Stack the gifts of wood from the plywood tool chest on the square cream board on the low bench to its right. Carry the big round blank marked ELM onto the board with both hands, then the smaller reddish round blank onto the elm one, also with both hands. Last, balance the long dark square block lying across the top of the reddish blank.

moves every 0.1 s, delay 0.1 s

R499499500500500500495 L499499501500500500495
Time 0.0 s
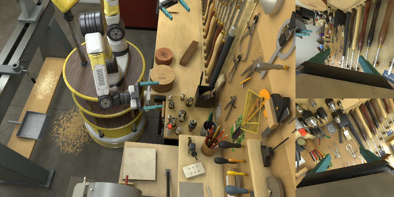C557 R518742407598507518486468594110e441670451 L551722535550507413587489549110e447668572

R499500501498500500500 L499500500501500499500
R499501501496500501479 L499501500504500498479
R500501501491499503500 L500502499508500497500
R500502502486498505463 L501503499513501495460
R500504502481497506500 L501506498517502493478
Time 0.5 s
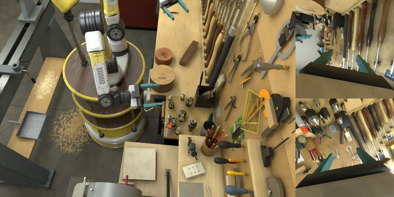C557 R519742407597514518485480597068e441669454 L552723534550515414586479546070e445668572

R500506503477496507477 L502507497521502492475
R501506503476494508500 L502507498523503491500
R501505503476493508477 L502507498523505491477
R500505502476492508500 L502508498522506492500
R500505502476491508484 L501507498522507493484
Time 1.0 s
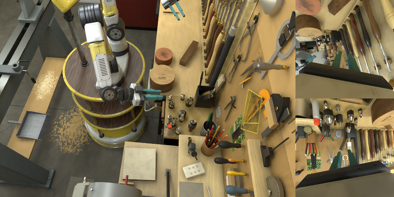C557 R519746408592535518473522594023e439668463 L553728533548542423583450524024e440668570

R500506503477491508500 L501508498522508493500
R501506504477490508494 L501509497522508493494
R501506505477488507500 L500511496521508494500
R502507507477487506500 L499513494520508493500
R503508508478487505500 L498516492520509493500
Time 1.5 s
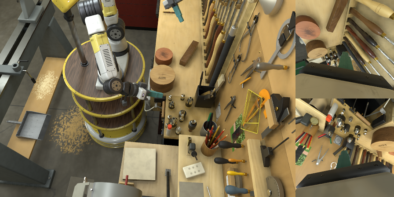C557 R521750410582555516451554568000e437667470 L554734530544565438576436487000e439668569

R504509509478487504500 L497517491520509494500
R504509511479485504500 L496517491520509495500
R504508511479485505500e501500509 L496518491519510496500
R504508510479484505500 L497518491518511497500
R504509510480484505500 L497518492518512498500
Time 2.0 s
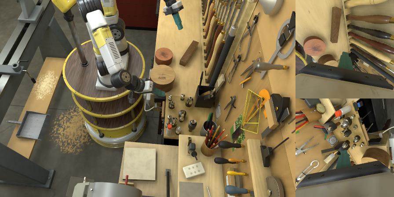C557 R524755416573568513432569525000e437667475 L553744525540581457564442450000e441668568

R504509510481483505500 L496518491518512500500
R504508510481482505500 L496517490517513501500
R504508509482482505500 L496517490516514501500
R504508510483482505500 L495518491515514502500
R503508511483481505500 L494517491513513502500
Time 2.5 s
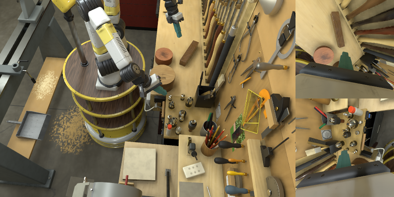C557 R526760421562578510425562476000e436667476 L552754520530592476548463420000e452667566

R503509512483480505500 L493516490512513502500
R502510511483480505500 L490516488509513499500
R501511512484480504500 L487516488507512496500
R499512514484480503500 L484515487506511493500
R499512514484480504500 L483515487505511491500
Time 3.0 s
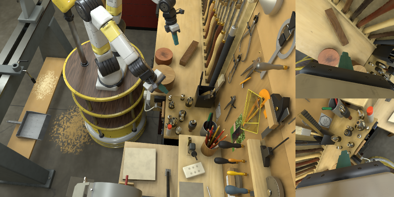C557 R528766428552585505440541432000e435667477 L546763513530594485526477406000e455667565

R499512514484479504500 L483515486505511490500
R499513515485479504500e502500502 L483515486507510490500
R499513515486479504500 L483514487508509490500
R499512514487479505500 L483515487509509490500
R499511513488480505500 L484514488509509492500
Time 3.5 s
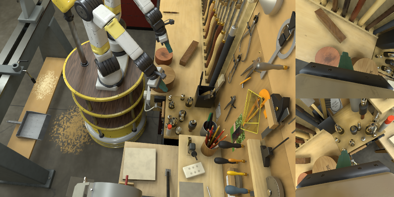C557 R528773435544590500472513405000e435667477 L537772505545589491503489401000e452667564

R499510511490482504500 L486512490508507493500
R499508509493486503500 L489508493507505495500
R499504506495492502500 L492505495505503497500
R499502504497496501500 L496502498502502498500
hold
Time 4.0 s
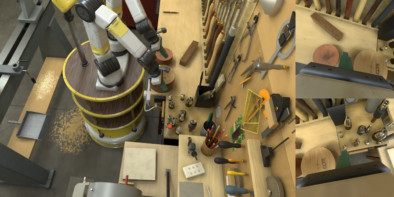C557 R528777439539592497493500400000e436667476 L532776501552585497494500400000e455667562

hold
R499499500
hold
hold
R498499500 L498500501
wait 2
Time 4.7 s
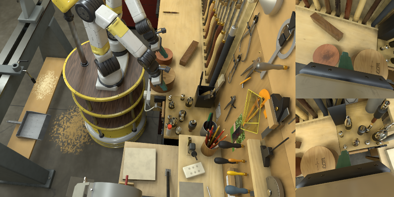C557 R528777439539592497493500400000e436667476 L532776501552585496493500400000e455667562

R499500501 L499500500
R499505502 L499506499
R500513504 L500513497
R501523506 L501523494
R501530508 L501530492
R502532509 L502532492
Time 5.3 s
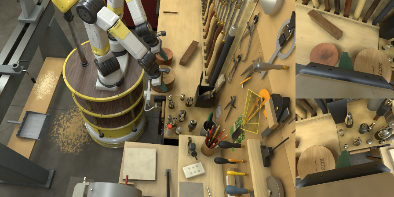C557 R528785441539592497493500400000e440667470 L533784499552585496493500400000e467669559

R502529510 L501529491
R501520511 L500520490
R500510512 L499510489
R499503512 L498503490
R499500511 L498501490
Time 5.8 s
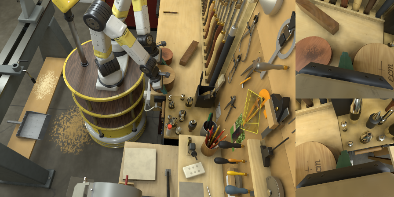C557 R530797447539592497493500400000e446668462 L534796494552585497494500400000e481672552

R499499512 L498500490
R498498513 L498499488
R497495513 L498495487
R496489513 L498490486
R496480512 L497480485
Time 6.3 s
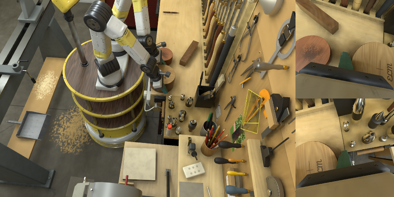C557 R531797448540592498494500400000e446668463 L534796494552585497495500400000e480672553

R496473512 L496474485
R497476512 L496476485
R498483512e490499520 L497483486
R498490512e495499515 L497490485
L497494485
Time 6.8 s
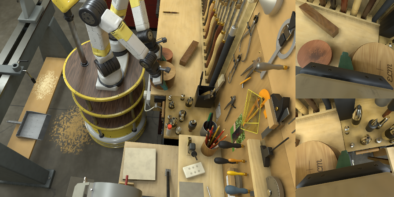C557 R530788447540592497494499400000e440667471 L534787494552585496494499400000e472669556

hold
hold
R495496506501502501500 L495495484501502500500
R491496499501504501500 L494495481501504500500
R486495491500506500500 L493495473500506499500
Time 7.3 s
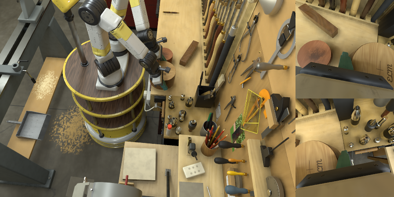C557 R529787446540592497492500400000e439667471 L533787492551586496492500400000e473670556

R480494484500509500500 L491494465500508499500
R475493477501511501500 L489492457501511500500
R471493472501513501500 L487492451501513500500e522507484
R470493470500514500500 L485493447500514499500e523508482
R470493469500514500500 L484493447500514499500
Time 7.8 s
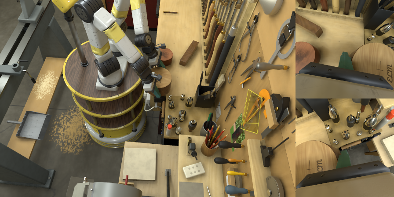C557 R515785428539592489473500404000e434667476 L529785473550585486473500404000e480672550

R470493469500514501500 L483493446500514500500
R471493469501514501500 L483493445500514500500
R474495469501514500500 L484494445500514500500
R477496468500513500500 L485496444500513500500
R480498467500513500500 L486498443500513500500e524518467
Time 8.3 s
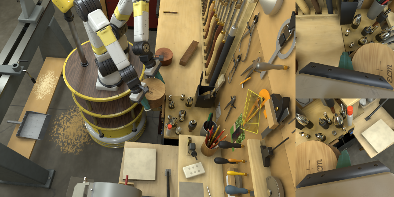C557 R500784407535592480451500413000e434667476 L524783447545586475451500413000e491677539

R482500467501513500500 L486499442500513499500e523520466
R483500466501512500500 L486499442500513499500
R484500467500512500500 L485500442500513500500
R485500467500512500500 L485501443500512500500
R486502466501512500500 L485502444500512499500
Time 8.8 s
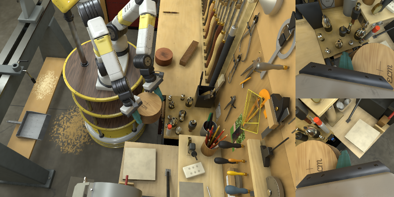C557 R489786385530592473433500426000e439667465 L522785419538586466434500425000e502688522

R487505466501510500500 L484505444500511499500e509527460
R488508465500509500500 L483508445499510499500e507530458
R491511464500508500500 L483511446499508499500e502531457
R492514464501507500500 L483514447500507499500
R492516464501506500500 L483515447500507499500
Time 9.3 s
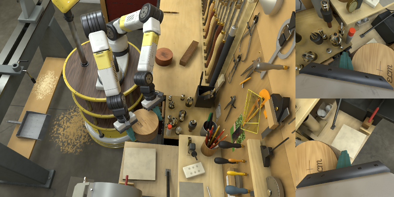C557 R482793363525592469422500437000e444671446 L519792391533586460423500436000e506704501

R493517463500505500500 L483516448499506499500
R494516463500505500500e504517462 L483516449499506499500
R494517464500505500500 L483516449500506499500
R495517466500505499500 L484516451500506499500
R498517468500505499500 L485515455499505499500
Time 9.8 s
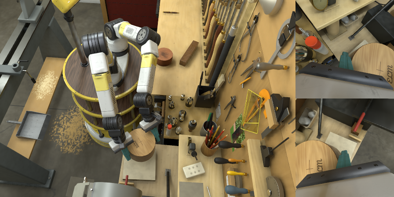C557 R476805340522592467417500444000e445681426 L515804365528586458417500444000e501725480

R500514474 L487513463499504499500
R503511481501502500500 L489511472499503499500
R505507490 L490506482
R507503497 L491502490
L491498495
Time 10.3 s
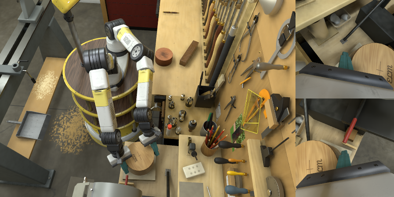C557 R474812329521592466415500448000e447688415 L515811353527586457415500447000e494739470

hold
R506496504500500500500 L490496497
hold
hold
R506500503 L490499498
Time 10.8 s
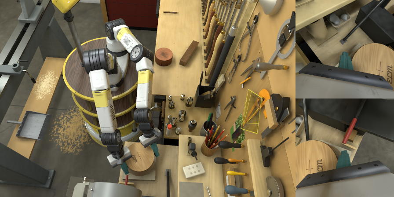C557 R474812329521592466415500448000e446688415 L515811352527586456415500447000e494739470

R506504503 L490504497
R506508503 L490507496e495512494
R506509503 L489509497
R506508504 L489507498
R505506504 L489506498
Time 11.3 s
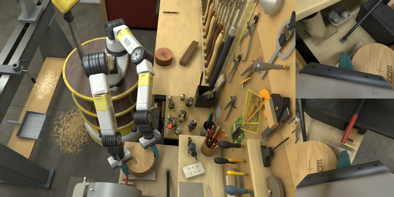C557 R474818329520592466415500448000e446691412 L515817352527586456415500447000e494743469

R506504505 L490503498
R506503505 L490502498
L490503498
hold
hold
R503503503 L493503500
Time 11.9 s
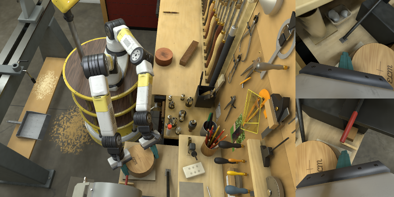C557 R474819329521592466415500448000e446692411 L515818352528585456415500447000e494744469

R501503502 L495503502
R498502500 L499502503500501500500
R495500499 L502499504
R494496499 L503495505
R494492503 L501491507
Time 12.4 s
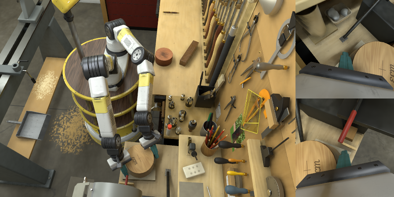C557 R473819328521592467415500447000e445692410 L515818353527585456415500448000e495742470

R491485509 L497485512
R487477516 L493477519
R484470525 L489471529
R485468534500500500510 L488469538501501500510
R491468543501501500508 L490471546502503500508e517460534
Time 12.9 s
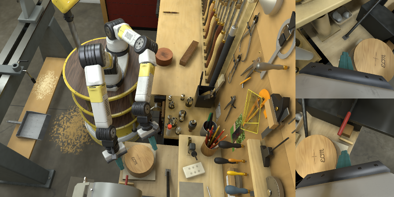C557 R466807339520592466415500448000e442682424 L511806365527585456415500448000e500724480

R499470549501500500513 L495475553503504500513e519463540
R507472555501500501500 L503480560504505501500e520465545
R513474559501501501520 L507484564505507501510e520468550
R516475560502501501500 L510486567506507500500e518472552
R516476560502501501506 L510486567506507500521e515475554
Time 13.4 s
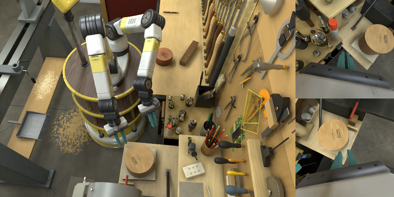C557 R471791369519593467414499449020e442669455 L513796398523588459410504457020e510704507

R517477560502501501500 L511486566505508501500e512478556
R517479557502500501500 L511488561505507501500e509481553
R510487535e494499531 L506492538503504500500e505490532
R503496511501500500500e491500505 L501497513e503499510
Re490500493 Le502502500
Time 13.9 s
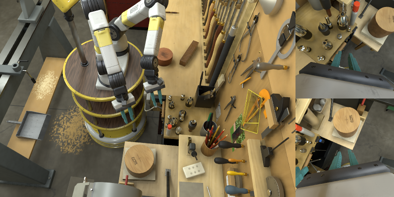C557 R477783391517593468414499450026e438667477 L517791422519590462406506466027e514695528

Re490501493
Re491501494
Re491501495
Re491501495
Re491501495
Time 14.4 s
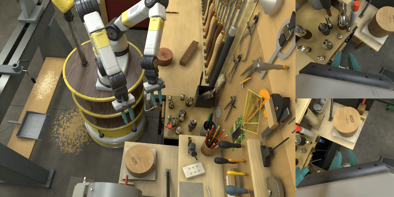C557 R478783391517594469414499450026e432667474 L517791422519591463406506466027e514695528

R503496511501500500504 L502498511500501500503
R513491535502501501500e488501519 L511494536501503500500
R522488555503502502500 L519491557501504500500
R527490562504502501500 L523491564500504500500
R529493561504502501500 L525494562500504499500e496493562
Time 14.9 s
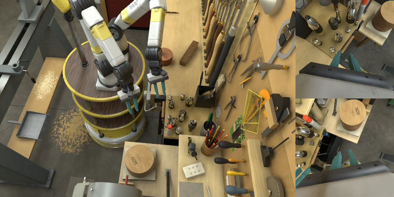C557 R486779411515595472412500452030e426668485 L525788443518591462404506471030e512690549

R529494561505502502500 L526495561500504499500e496499562
R529494562506503501500e495501505 L527494562500503500500e493502562
R530494562506503501500 L526494562499503500500e490505561
R528495562 L525495561e488509560
R523498563 L525496562498499500500e484511558
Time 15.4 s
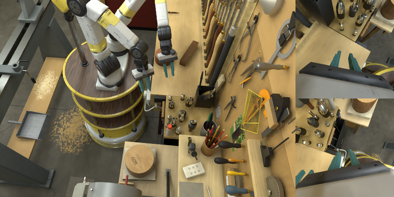C557 R502776444510597478410500456030e424669490 L540785477516590460403507477030e507691583

R517502564500498499500 L523497563497495500500e477511557
R510507564498496497500 L520498564496490500500e470510553
R504511564495495496500e493503512 L519499565495487500500
R500514564493494495500e498501504 L518500565494486501500
R500514562493494495500e504500502 L517500562494485501500
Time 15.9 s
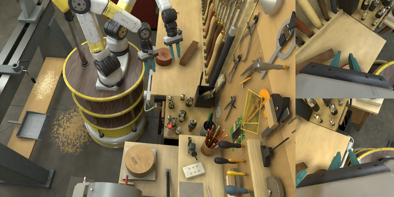C557 R507781479517594470413500450030e421671495 L551784513523586455409504459030e489697613

R500512556494494496500e508500510 L515500556495486500500
R499510545496495497500e508502515 L512500545496489500500
R499507531498497498500e507501511 L507500530498493500500
R499504517500498498500e505501506 L504499516499496500500
R499501507501499499500 L501499506
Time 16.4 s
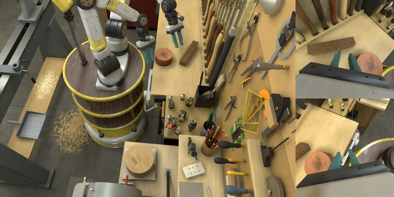C557 R507785500524590463417500444030e423672502 L557784534531583454417500444030e476703625

R499500502
hold
hold
hold
hold
R499499498 L499499497
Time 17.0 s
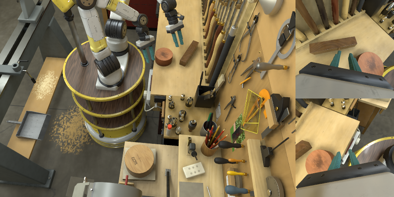C557 R507785501525590464417500444030e424672502 L557784535531583454418500443030e476703626

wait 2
L499499499
hold
R499500499
R500505499 L498504498
R503512500 L497511496
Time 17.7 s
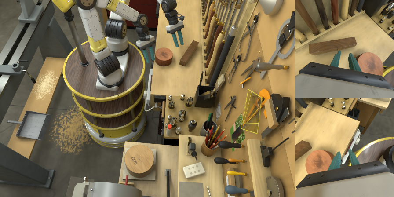C557 R508786500524590464417500444030e424672503 L557785534531583454418500443030e477703625

R506521500 L496521492
R509530501 L494530490
R510530502 L493530489
R510525503 L492525490
R509515504 L490515491
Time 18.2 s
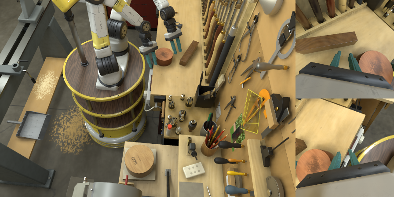C557 R513801502524590464417500444030e435676519 L555800529531583454418500443030e483699618

R509506505 L489506492
R507501505 L490501494
R506499505 L492499494
R506496505 L492496494
R505492504 L493492495
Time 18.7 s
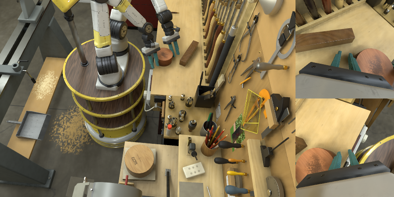C557 R516802503524590464417499444028e438677521 L552801527532583454418500443027e483695614

R504484504e498494488 L493485495
R504476504 L493478495
R504477504 L494478495
R505483504 L494484496
R505490504 L494491496e496502503
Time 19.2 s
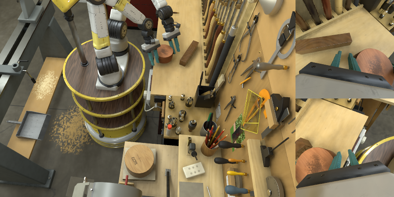C557 R516794503524590464418500443027e434674514 L552792527532583455418500443027e479696618

R504494503
hold
hold
R504496499 L493496490
R503494493 L493494484500501500500
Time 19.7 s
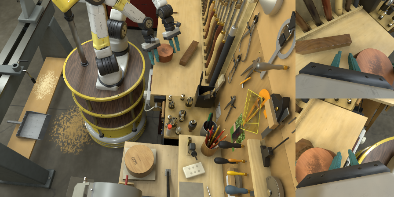C557 R516793502524590464418500443027e434674512 L552791527532583454418500443027e479697618

R502490484500502500500 L493491474500502500500
R501487476500503500500e500493481 L492489465500502500500
R500484466501504499500 L491485454500503500500
R499482459501505499500 L491483447499504500500
R498481457500505500500 L491482444499504500500e521489467
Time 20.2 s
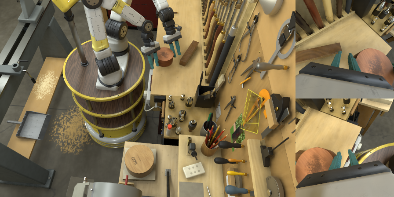C557 R514787486523590463415500448027e430670500 L551785508529583453415500448027e487691606

R498480457499504500500 L490481444500504500500e521490466
R498480456500504499500 L490481444500504500500
R498480455500505499500 L489481444499504500500
R498480455499505500500 L489481443499504500500
R498480455499505500500 L488482443499504500500
